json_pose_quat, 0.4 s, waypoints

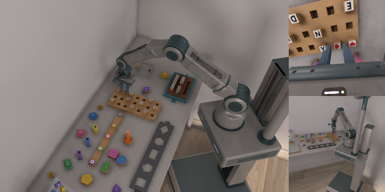R 524 -375 65, -1 0 -100, 75 -66 0, 28. Base. Camera 771 822 1413, -19 -63 -75, -97 24 5
{"arm": {"position": [0.524, -0.375, 0.065], "rotation": [0.000, 0.912, 0.410, -0.005], "gripper": 0.028}, "base": [0.000, 0.000, 0.000]}

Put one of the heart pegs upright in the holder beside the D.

{"arm": {"position": [0.524, -0.375, 0.043], "rotation": [-0.002, 0.910, 0.414, -0.001]}}
